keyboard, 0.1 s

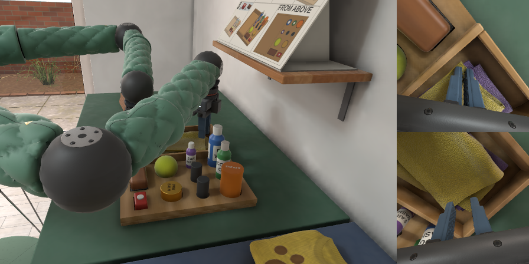R 34 384 784, 0 100 0, 39 0 92, 25. L -154 427 704, 0 100 0, -76 0 65, 5. Base. Camera 460, 2 44 90, 100 -4 0

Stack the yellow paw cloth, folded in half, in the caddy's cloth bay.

R> a1 s1 e3 L> x2
